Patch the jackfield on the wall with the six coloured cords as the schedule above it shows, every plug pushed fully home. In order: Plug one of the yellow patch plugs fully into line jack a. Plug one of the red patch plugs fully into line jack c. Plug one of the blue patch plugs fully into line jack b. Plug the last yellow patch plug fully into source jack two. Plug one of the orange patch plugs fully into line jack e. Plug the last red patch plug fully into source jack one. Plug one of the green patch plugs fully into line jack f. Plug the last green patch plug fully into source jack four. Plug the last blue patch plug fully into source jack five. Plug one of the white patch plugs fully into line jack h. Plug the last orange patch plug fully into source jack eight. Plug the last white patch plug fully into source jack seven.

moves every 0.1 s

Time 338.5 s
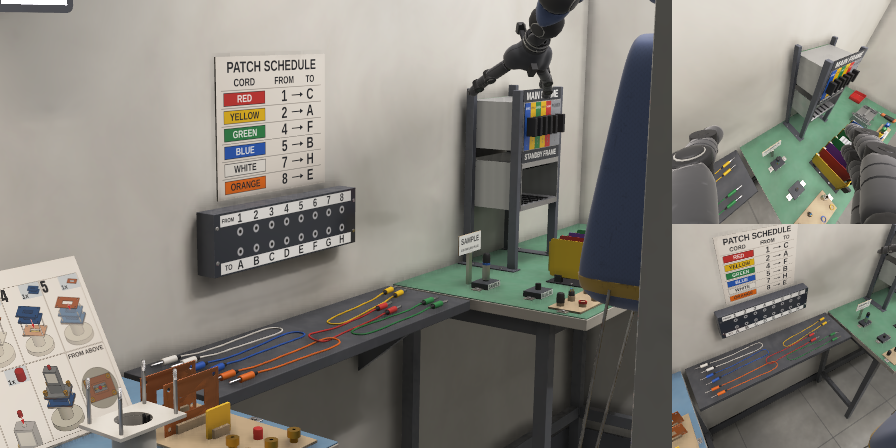C510 R608532886485560579598499519152t500408677i515590678m485590678e698418857

R500499498t500501500i500499500m500499500
Rt500509500i500491500m500491500e502501501
R499498500t500512500i500488500m500488500e501498496
R498498500t500511499i500489499m500489499e501497496
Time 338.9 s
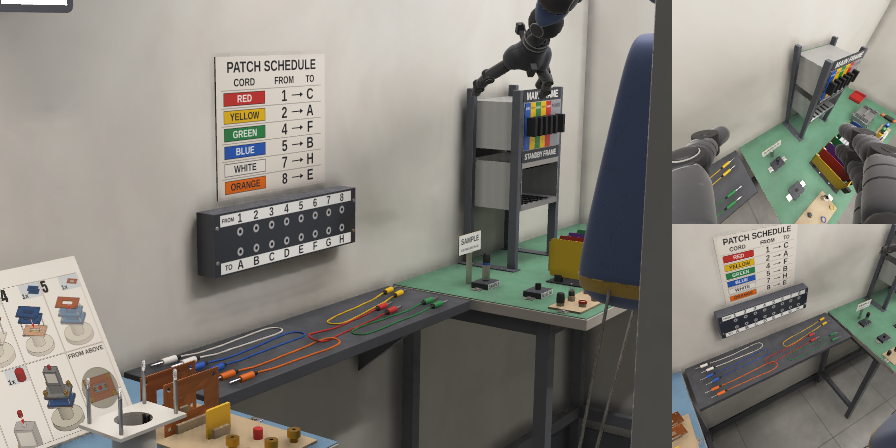C510 R608532886485560579598499519139t500418677i515580679m485580679e698417855

Rt500508499i500490499m500490499e502500500
Rt500507500i500489500m500489500
Rt500506500i500488500m500488500
Rt500506500i500488500m500488500
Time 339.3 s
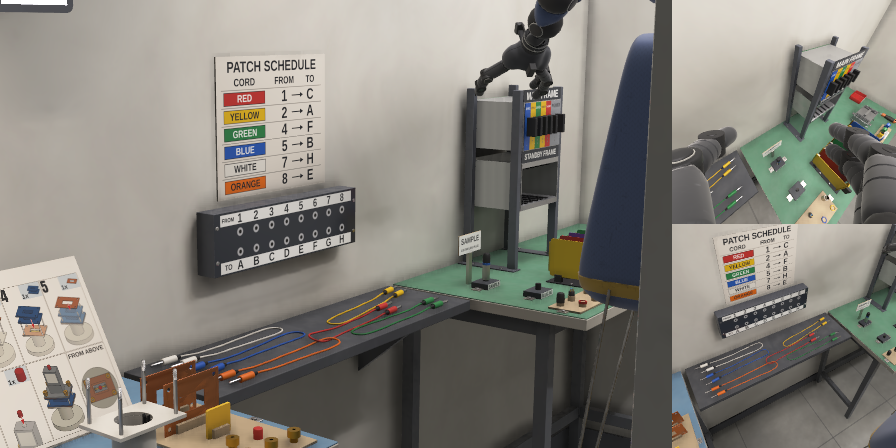C510 R608532886485560579598499519117t500427677i515566678m485566678e698417855

Rt500507500i500488500m500488500
R500498497t500508500i500488500m500488500
R500497496t500508500i500488500m500488500
R500497496t500509500i500488500m500488500
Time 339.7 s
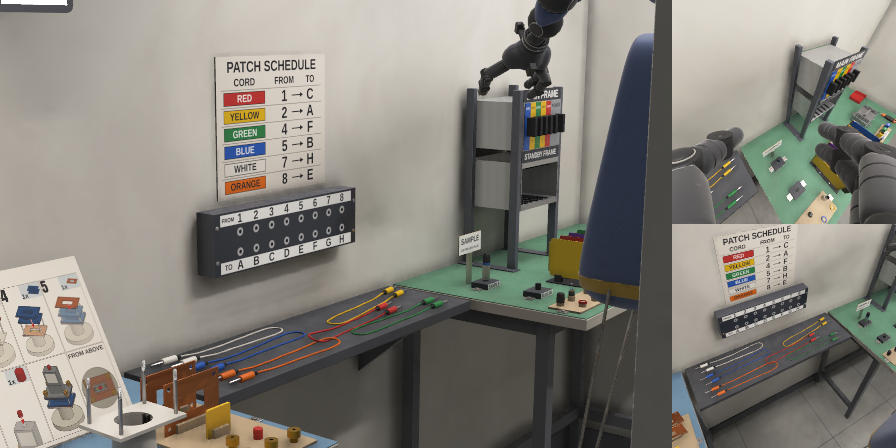C510 R608531886485560579598499519093t500436677i515552678m485552678e698417854

Rt500509500i500488500m500488500
Rt500510500i500488500m500488500
Rt500510500i500488500m500488500
Rt500510500i500488500m500488500
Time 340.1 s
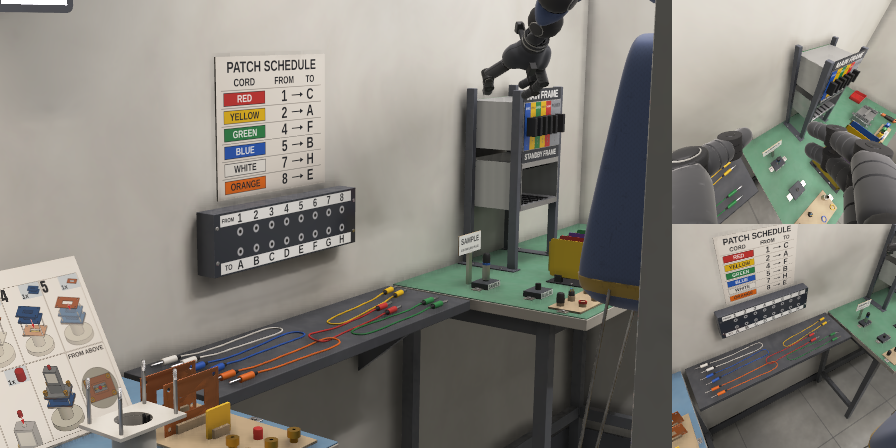C510 R608531886485560579598499519067t500448677i515538678m485538678e698416854

Rt500512500i500488500m500488500
Rt500512500i500488500m500488500
Rt500512500i500489500m500489500 B500506500
Rt500512500i500495500m500495500 B500518501
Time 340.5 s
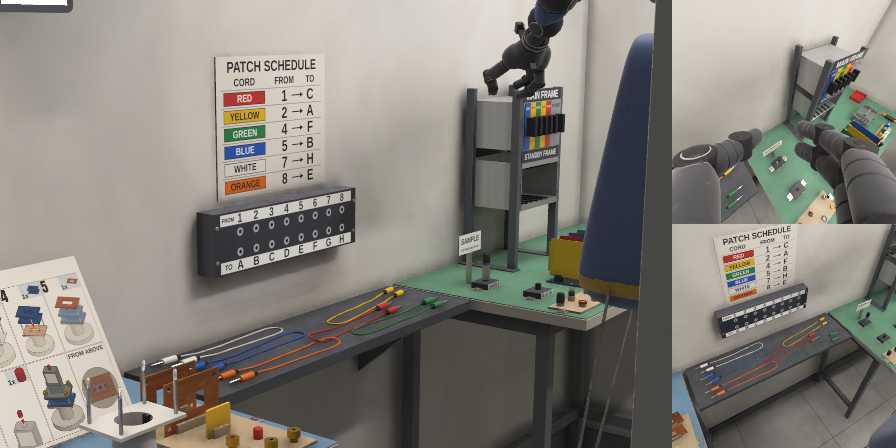C510 R607531885485560578598499519039t500463677i515524678m485524678e697416853

Rt500512500i500496500m500496500 B500530502
Rt500513500 B501541503
Rt500503499i500495499m500495499 B501551504
Rt500511496i500489497m500489497 B501558504
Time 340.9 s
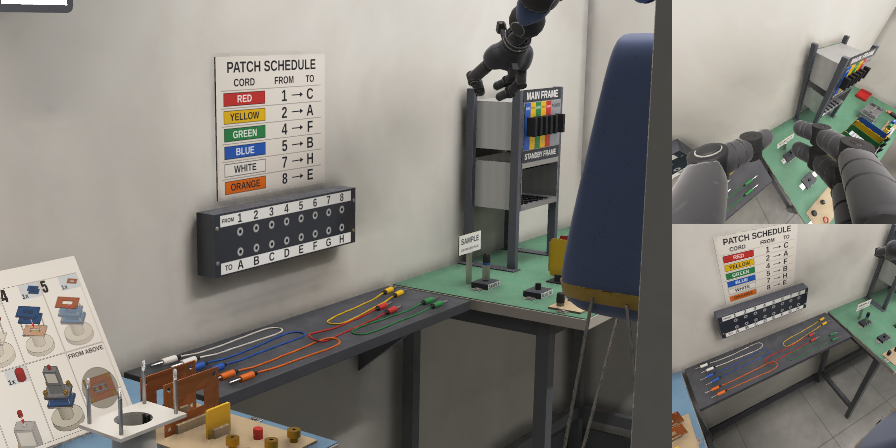C510 R592531869484560579598499521024t500474676i515520678m485520678e684416840

Rt500503499i500498499m500498499 B500562504
Rt500511497i500495498m500495498 B500566505
Rt500499502i500506502m500506502 B501565505
B501561505
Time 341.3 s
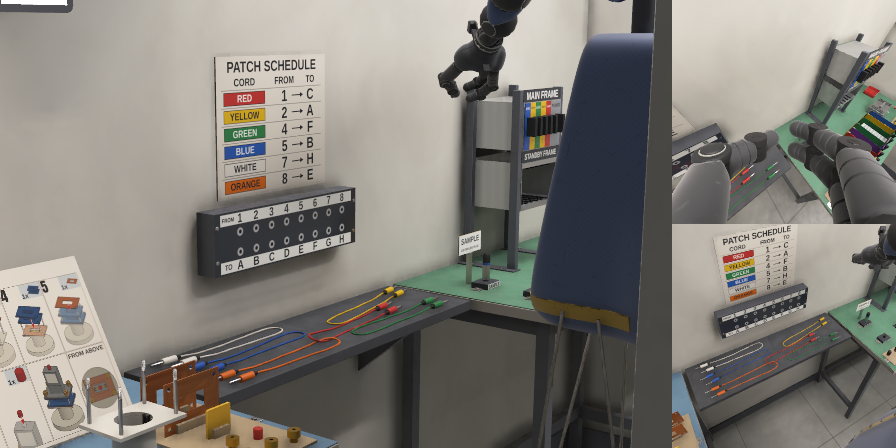C510 R573531847483560578598499522014t500481675i515518677m485518677e666416820

Ri500505502m500505502 B501556504
Rt500498501 B500548503
B500538503
B500527502
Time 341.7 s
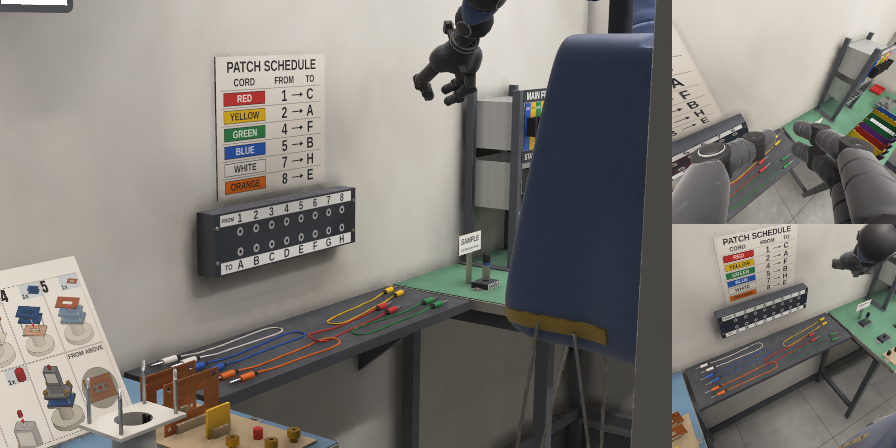C510 R559531831483560578597499523020t500478677i515521678m485521678e652417805

B500514501
hold
hold
hold
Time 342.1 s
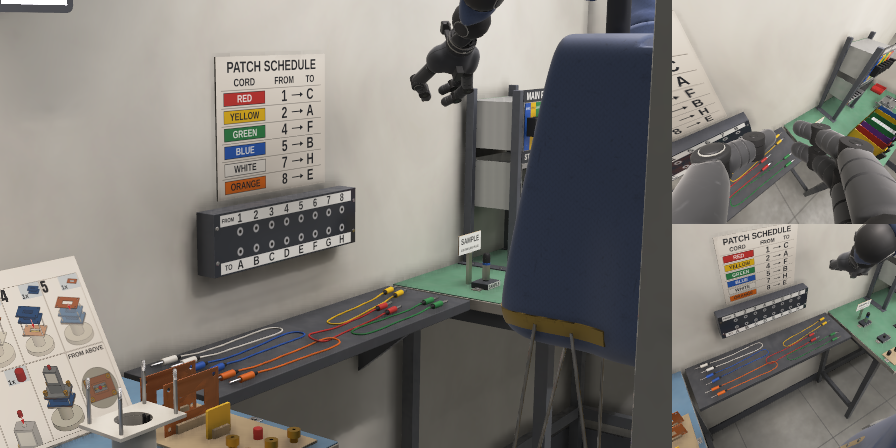C510 R559531831482560578597499523020t500478677i515521678m485521678e650417802

hold
R498497494
hold
hold
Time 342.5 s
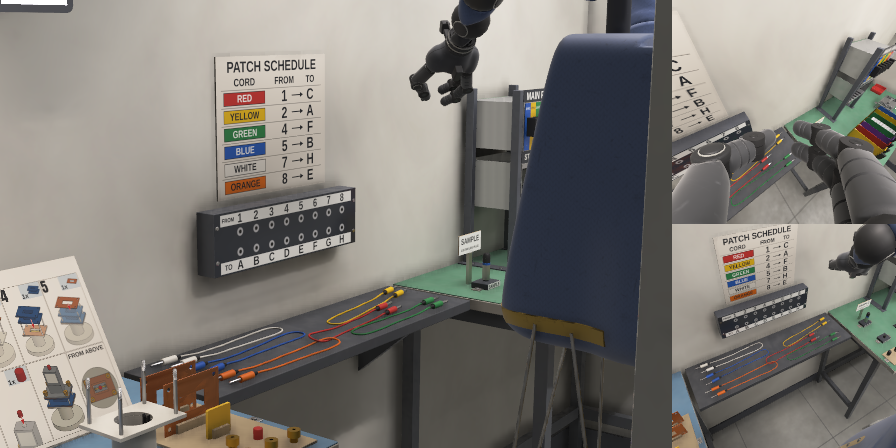C510 R558531829482560578597499523020t500478677i515521678m485521678e649416801

hold
R501501501497502503500
R500504502493504506500
R499508505490506509500
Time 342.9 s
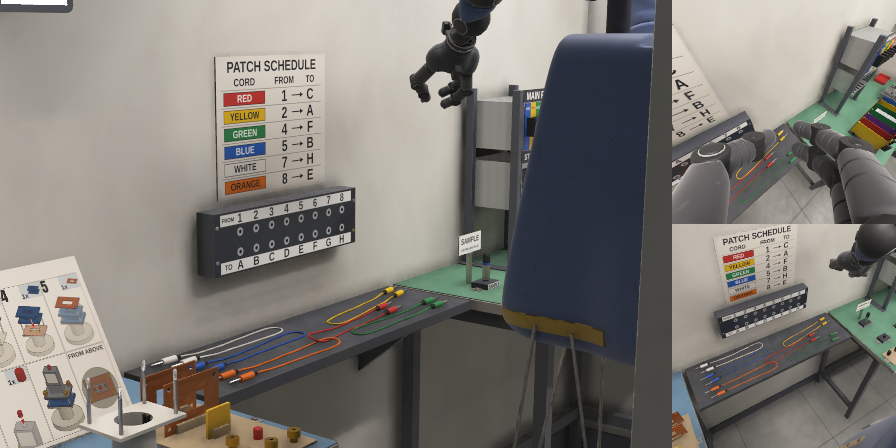C510 R558533831482564575598506519020t500478677i515521678m485521678e653419804

R499512508488508511500
R499515509487509511500e525525529
R499515509487510511500e524525527
R499514508488510511500e523526527
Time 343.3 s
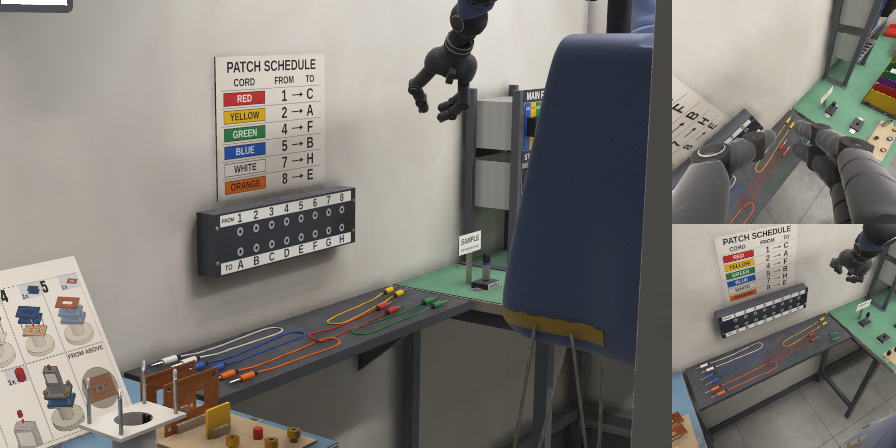C510 R558540835480574564597524502020t500478677i515521678m485521678e661428815

R498514509488510511500e522530529
R499515509488511510500e520540537
R500515509488512510500e519543537
R499515510489512510500
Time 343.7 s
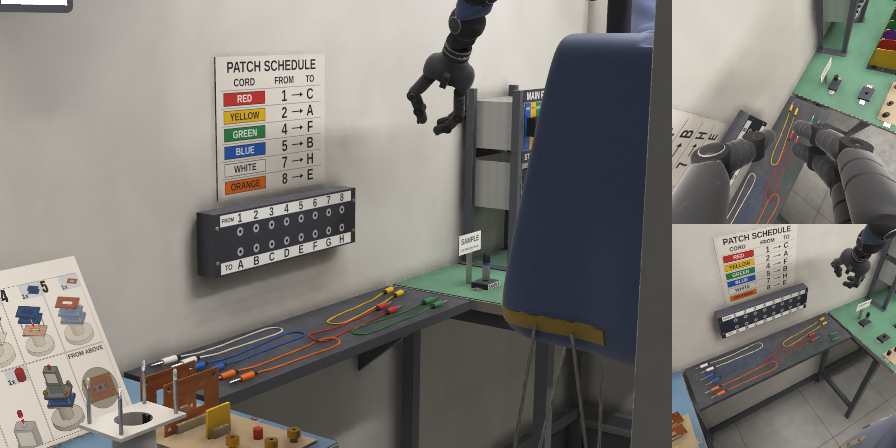C510 R557547840479582553591537480020t500478677i515521678m485521678e669441828

R498514509490512510500
R499514508490513509500
R499514508490514509500
R498515509491514509500
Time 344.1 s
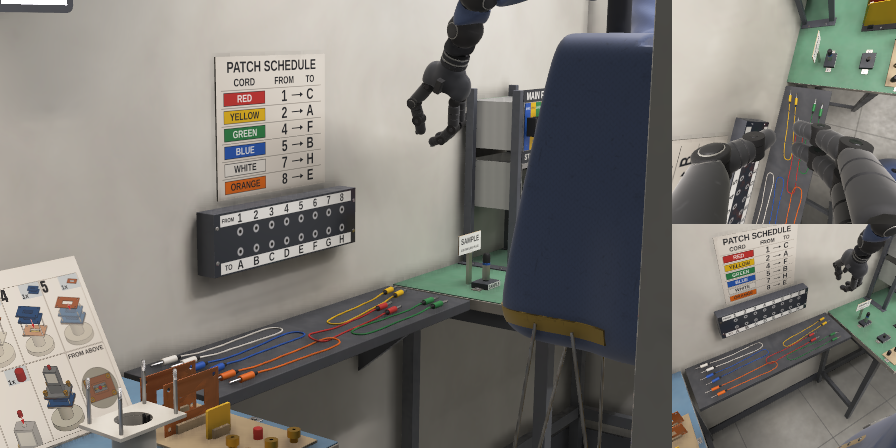C510 R556554844477586545579544456020t500478677i515521678m485521678e674452835

R499515510491514509500e512538522
R500515510491515508500e512539522
R499516510492515508500e510530516
R498515508493515508500e507521511
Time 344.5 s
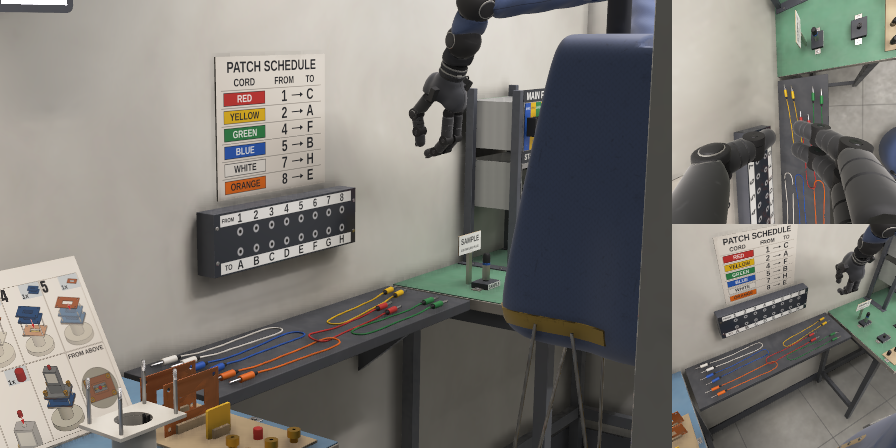C510 R556562849476589539561545435020t500478677i515521678m485521678e677464842

R498514507493516508500e507519510
R499514508494516508500e507519509
R499515509494516507500e506518508
R499516509494517507500e505518508
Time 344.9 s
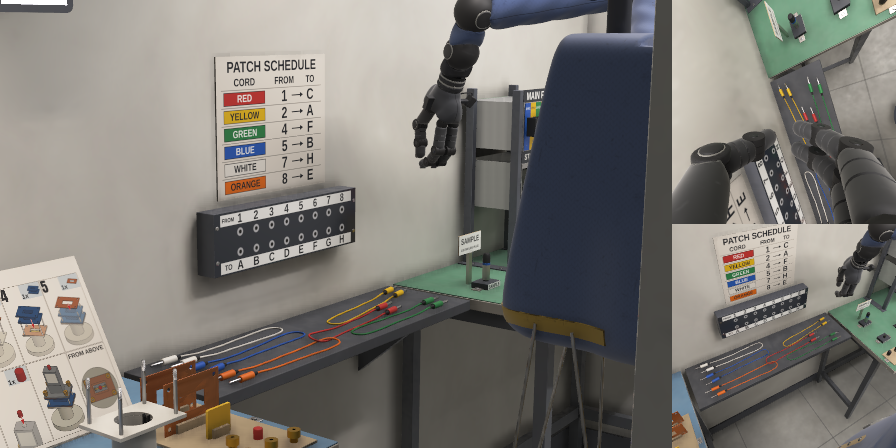C510 R555569853475590536538543418020t500478677i515521678m485521678e678470846

R499515509495517508500e504516507
R499515508495517507500
R499515508495517507500
R498515508496517507500e503528512
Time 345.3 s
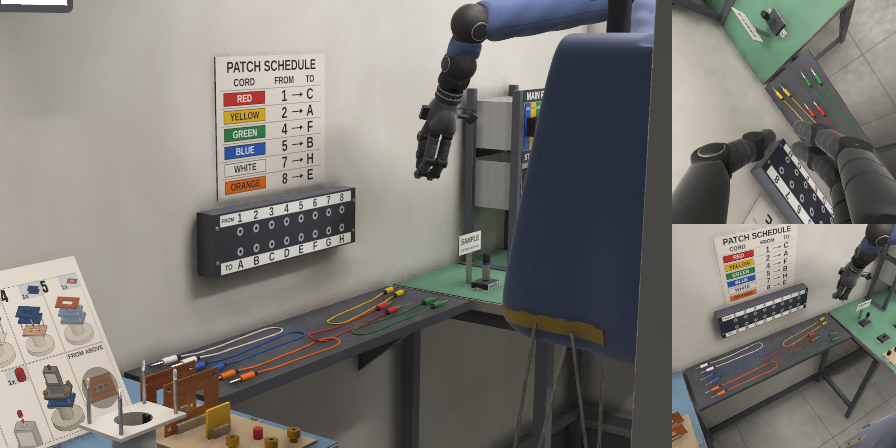C510 R554576858475590536511539409020t500478677i515521678m485521678e678475848

R499515508496517507500e503530512
R499516509496518507500e502522509
R499515509496517507500e501513505
R499515508496517507500e501513505
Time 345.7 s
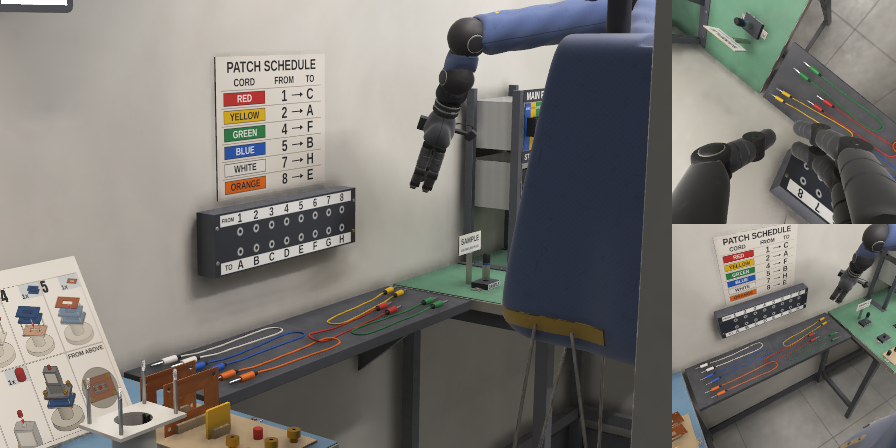C510 R554584862475590536483533407020t500478677i515521678m485521678e677483852

R499514507496517507500e501514505
R498515508496518508500e501514505
R498516509496517508500e503522507
R499515509496517507500e503528509
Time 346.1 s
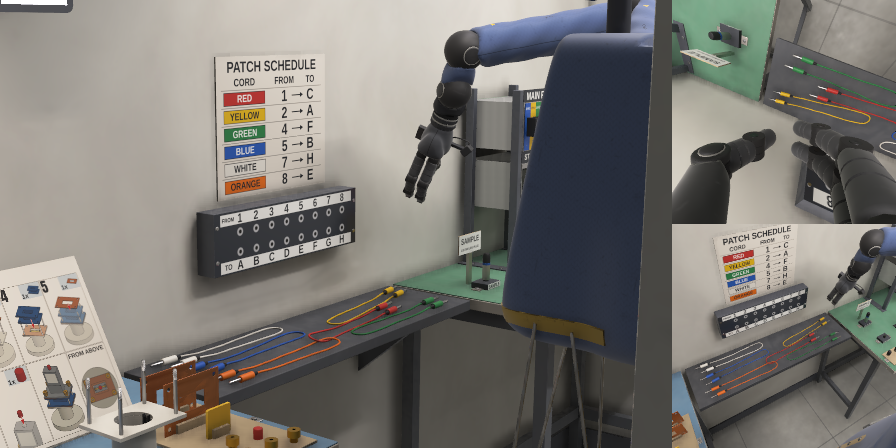C510 R553591867475589537456523413020t500478677i515521678m485521678e677488854

R500516509496517507500
R499515509496517507500
R498514508496517507500
R498514507496517507500
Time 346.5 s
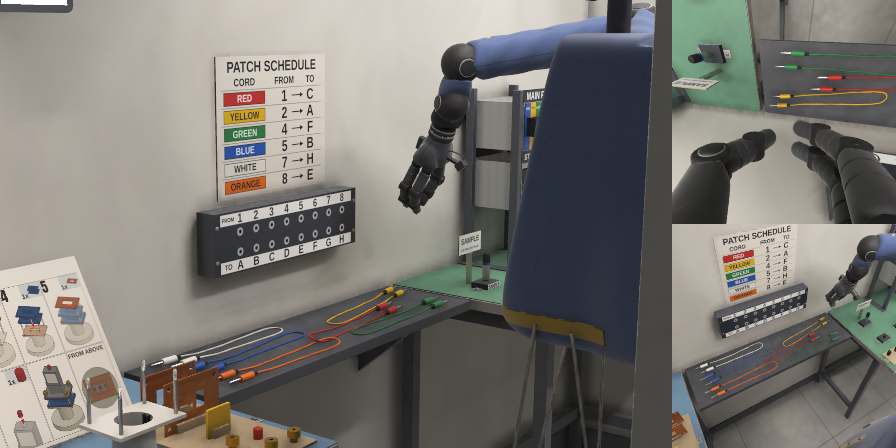C510 R553598871476590537433512427020t500478677i515521678m485521678e676495857

R498515508496518507500
R499516509496518507500e501519505
R499515509496517507500e502522505
R499515509496517507500
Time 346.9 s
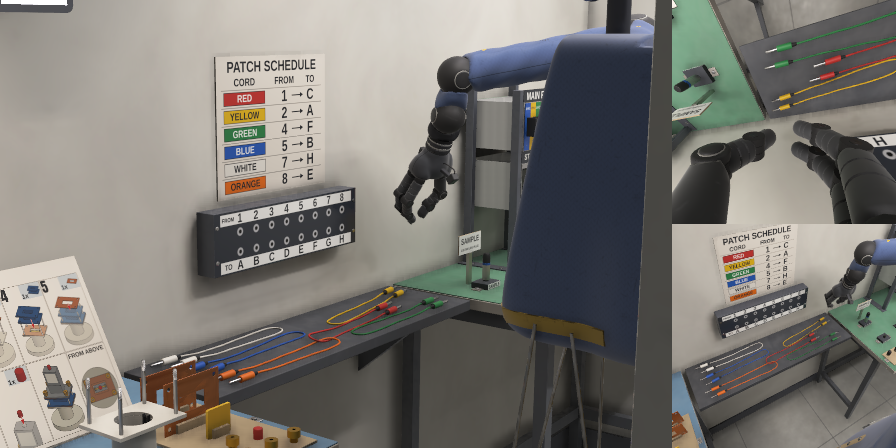C510 R552605876477590538416501446020t500478677i515521678m485521678e675502858

R499515508495517507500
R498515508495517507500
R499515509495517506500
R499515509494517506500
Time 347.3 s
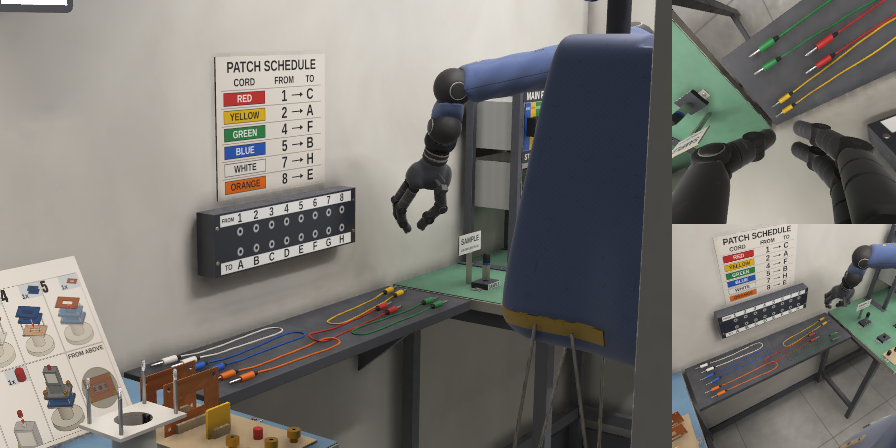C510 R551613880478590537405489470020t500478677i515521678m485521678e673506860

R498515509494517506500e498507502
R499515509493517506500
R499514508493517505500
R499514508493517505500
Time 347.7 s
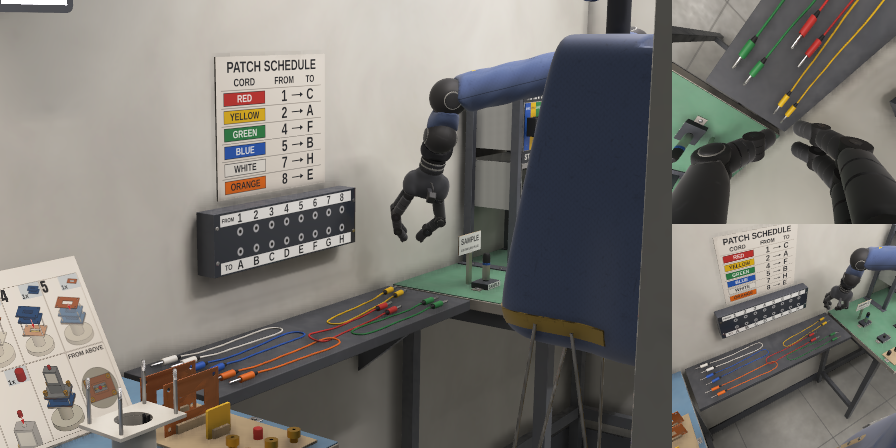C510 R551620884480592532402479497020t500478677i515521678m485521678e671509861

R498515509492517505500
R499516509491516504500
R499515510491516504500e497518503
R498515509491517504500e495521504
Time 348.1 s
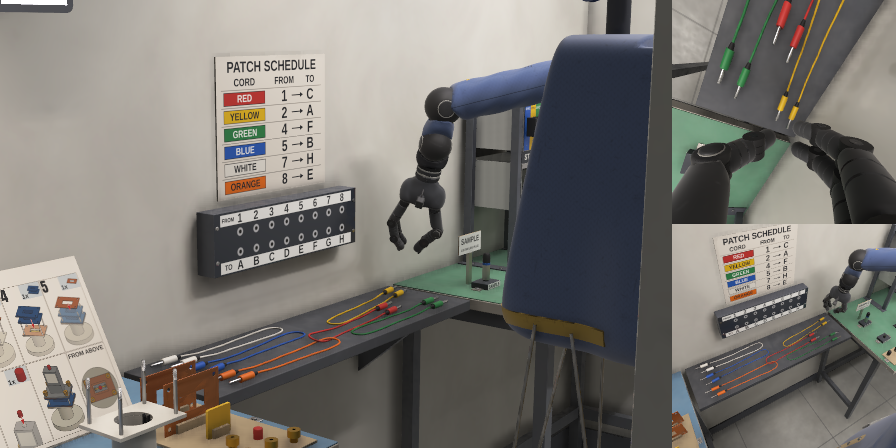C510 R550628889481595525406475524020t500478677i515521678m485521678e669514862

R498516507491517503500e494515503
R498514505491516502500
R498512503491515502500
R498507501492513502500
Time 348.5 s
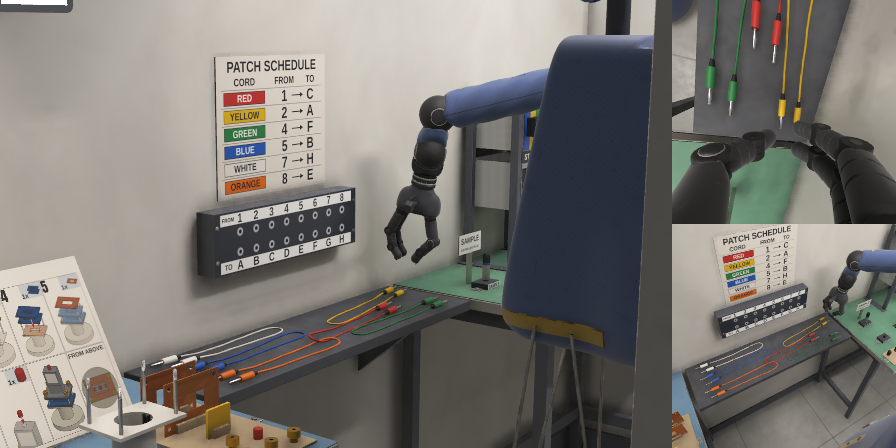C510 R549634891483597516416477549020t500478677i515521678m485521678e666518863

R499504500494509501500
R500501499497505500500
hold
hold
hold
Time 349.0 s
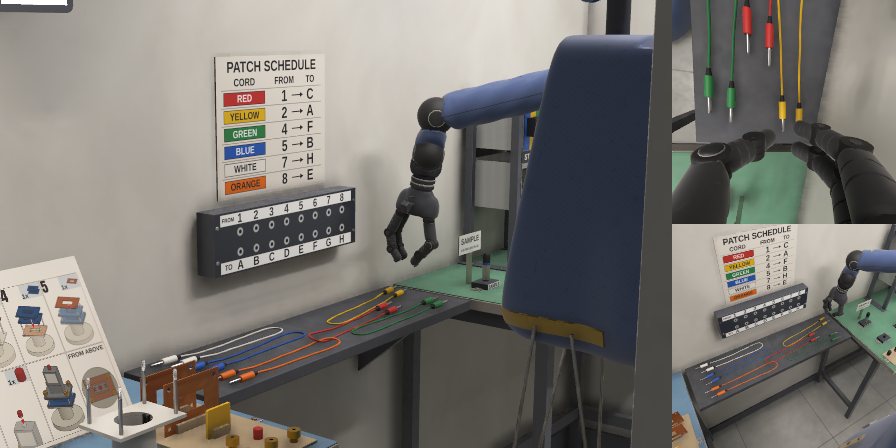C510 R549635892484598513419479555020t500478677i515521678m485521678e665519863

hold
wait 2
R496510497498498497500
R492522496496497494500
R490529496495497493500e461508504
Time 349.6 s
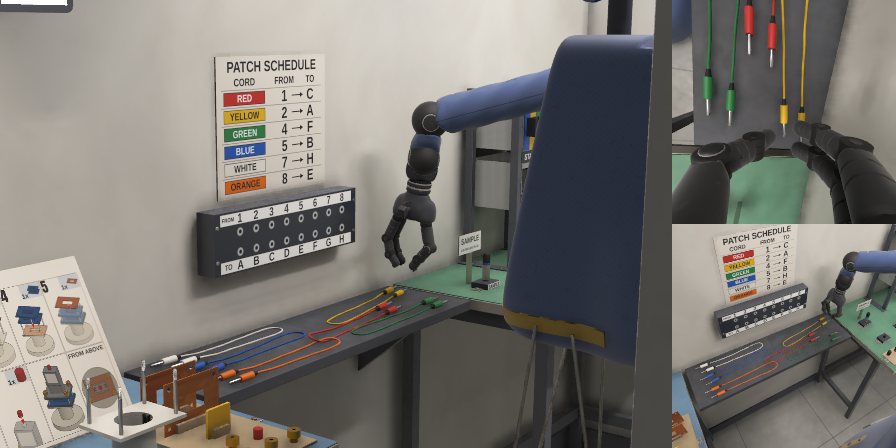C510 R547640891487599510417484554020t500478677i515521678m485521678e658520864

R491530495494497492500e460508503
R493526496495497493500e461507501
R496522497496497494500
R498515498497498496500
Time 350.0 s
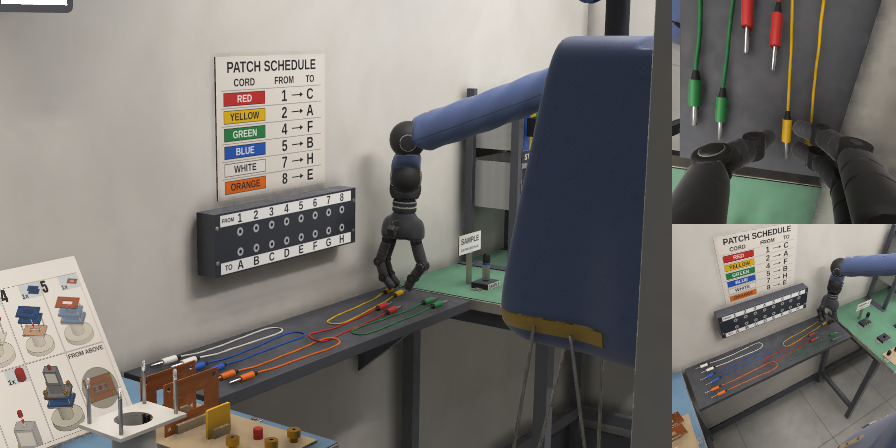C510 R545652890498600501414498551020t500478677i515521678m485521678e643523864

R499509498499499498500
R499506498500499499500
R499504498
R500502498
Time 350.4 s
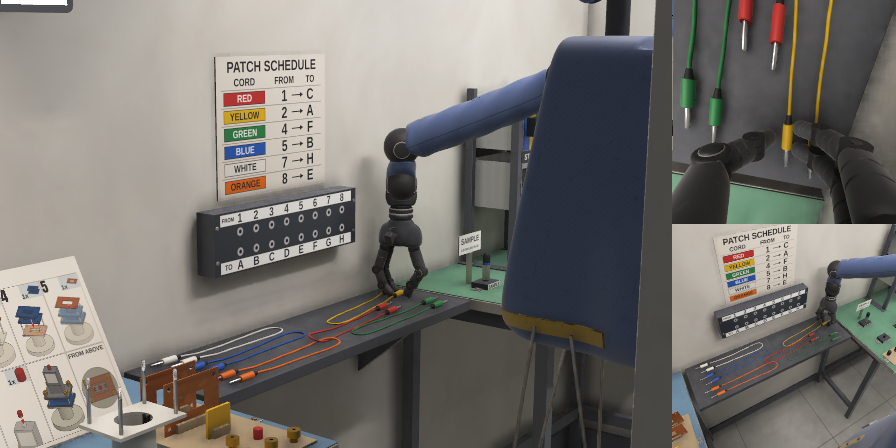C510 R544656890500600500413500550021t500478677i515521678m485521678e640525864

hold
hold
Rt500505500i500495500m500495500
hold
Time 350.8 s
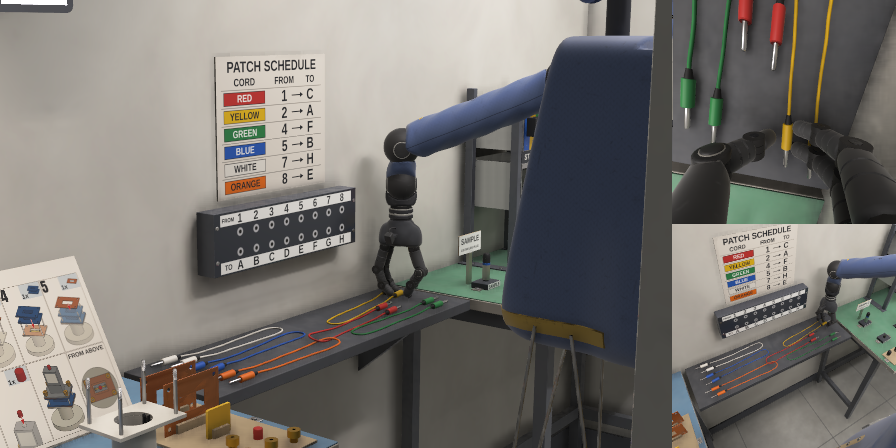C510 R544656890500600500413500550018t500479677i515519678m485519678e639525864

Ri500495500m500495500
Rt500506500i500494500m500495500
Ri500494500m500495500
Rt500506500i500494500m500495500
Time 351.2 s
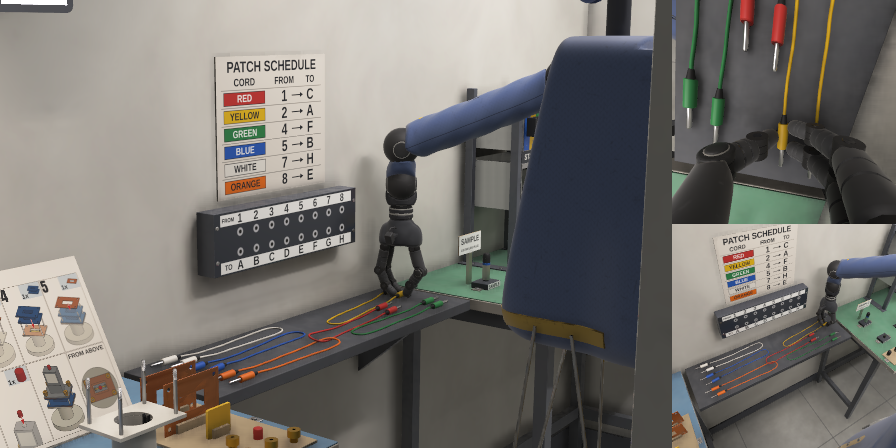C510 R544656889501600500413501550010t500481678i515514679m485514678e639525864

Rt500502499i500500499m500494499
Rt500508497i500495498m500495498
Rt500520491i500486494m500487494
Rt500531484i500477490m500480490
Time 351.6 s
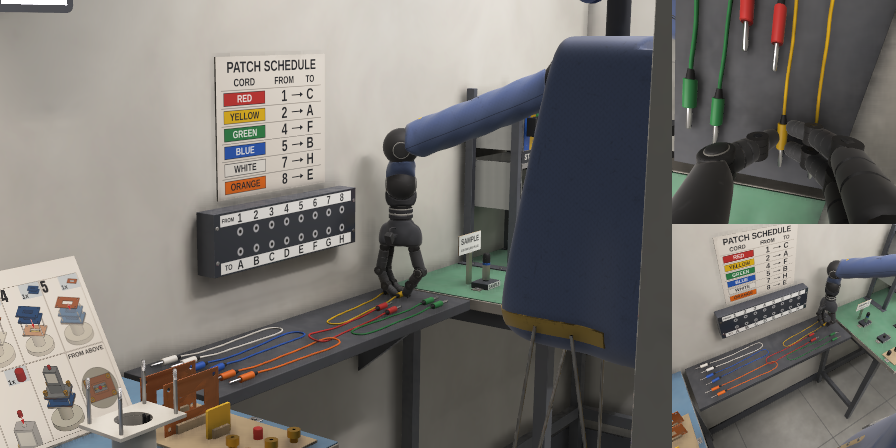C510 R544656889501600500413501550006t500483677i515512678m485511678e639525864

Rt500533482i500476488m500477488
hold
Ri500476488
hold
hold
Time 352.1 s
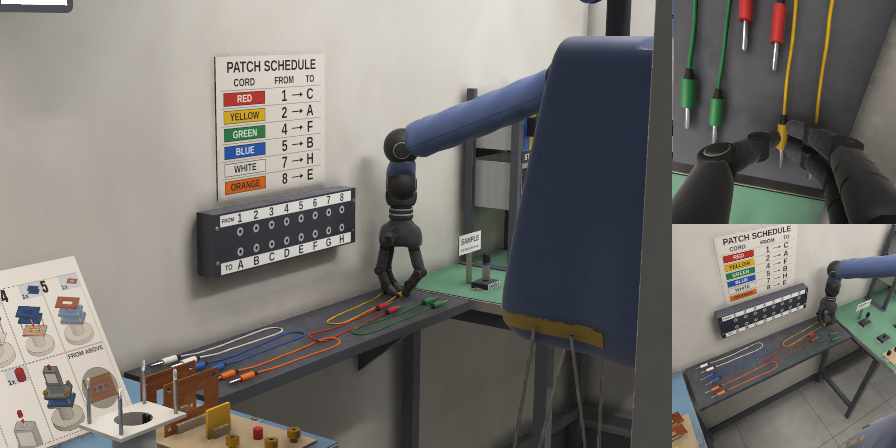C510 R544656889500600500413500550005t500484676i515511678m485511678e639525864

R500492499
R500482498
R499465496503497502500
R498452491507494504500e521479499
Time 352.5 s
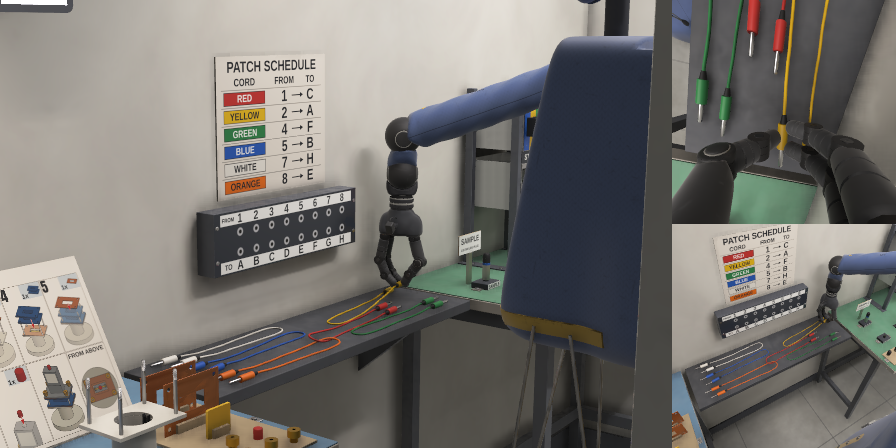C510 R544646889498600503412497547005t500484676i515511678m485511678e643522864

R493452479510491506500e523478498
R487460467511490507500
R483473459511489507500
R479479454512488507500
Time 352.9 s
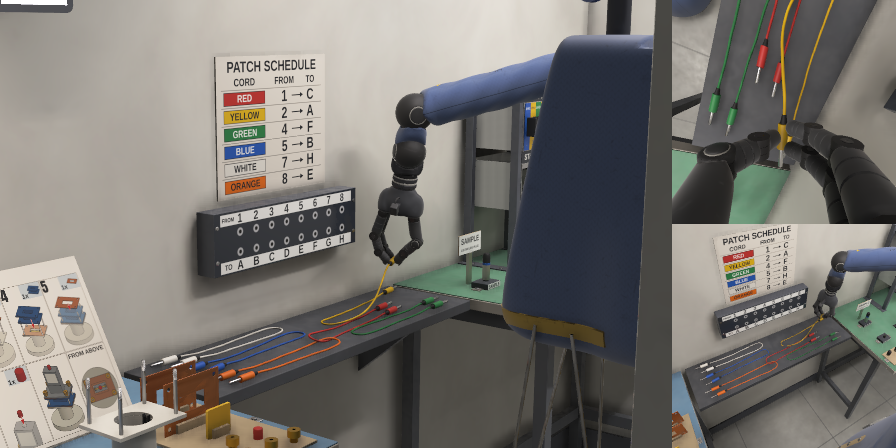C510 R537631875486597518407481531005t500484676i515511678m485511678e651514863

R479484452511487507500e497493499
R479484451510487506500
R479483451510486506500
R479484452509485505500e486496499
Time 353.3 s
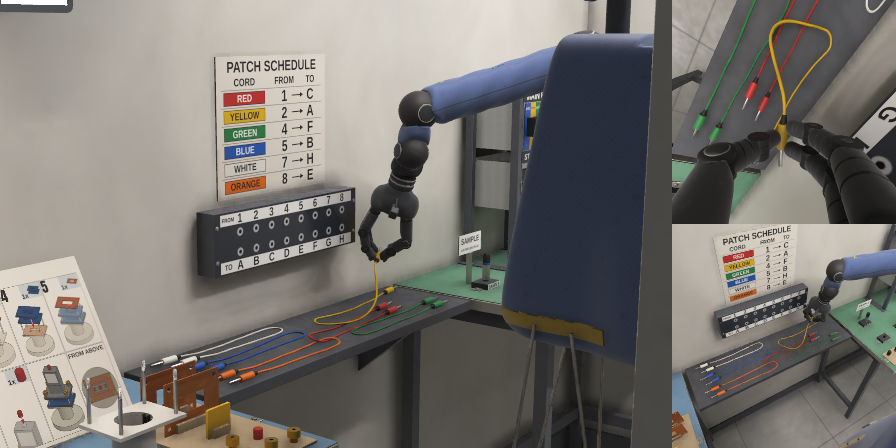C510 R528625855473592529405469507005t500484676i515511678m485511678e648511863

R478484452508484503500t500530484e482492499
R476483453506483501500e477491498
R475483454504483500500e473490496
R474484455503483498500e472489496
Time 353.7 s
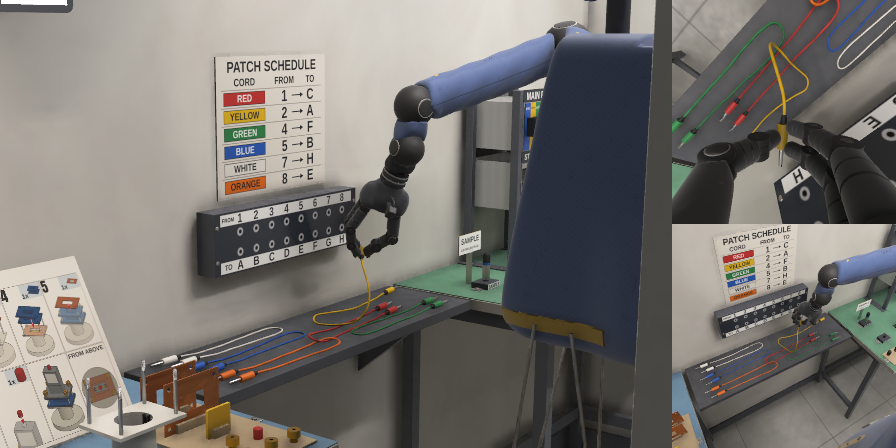C510 R517618836464589529407469481005t500484676i515511678m485511678e637506862

R474484455503482497500e470489495
R473484455503482497500e467488493
R472484456502483496500e466488492
R470484457500483494500e463486489
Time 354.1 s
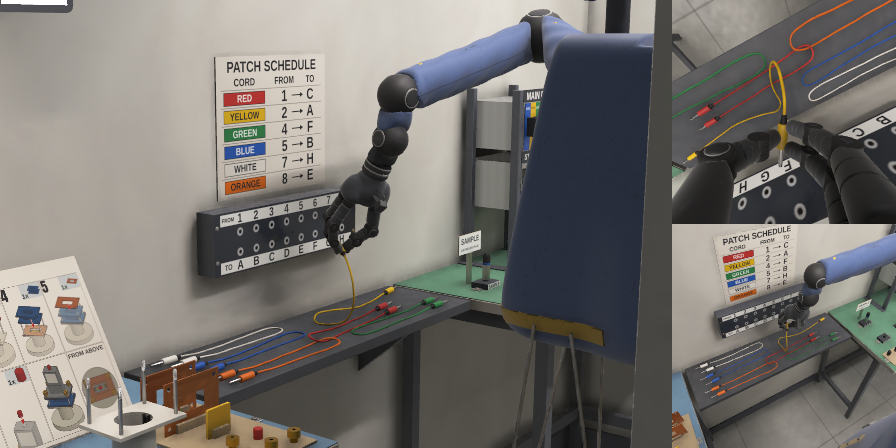C510 R505612817462590523413475457005t500484676i515511678m485511678e620499858

R469484458499483492500e459484486
R467483458498484490500e455484483
R467484458497486489500e451485479
R467485459496487488500e450487476
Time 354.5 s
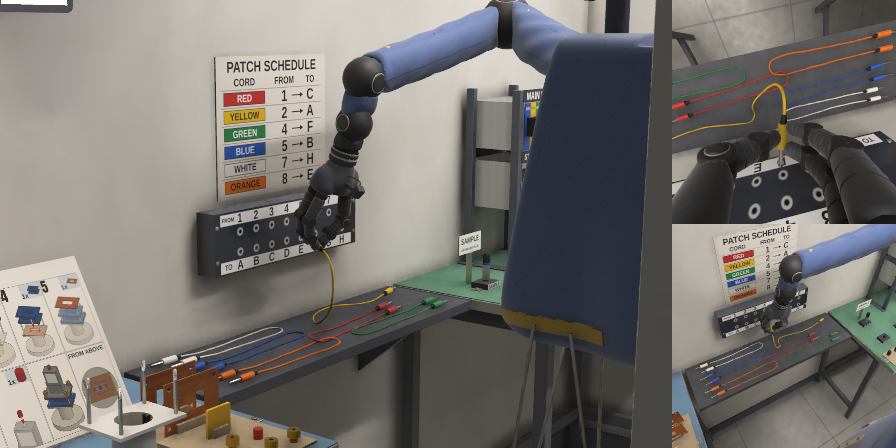C510 R491606799472595513422486438005t500484676i515511678m485511678e600491850

R466484459496487487500e448488473
R466485460496488487500e447489469
R463488461496489487500e443492464
R462493466496489487500e444498463
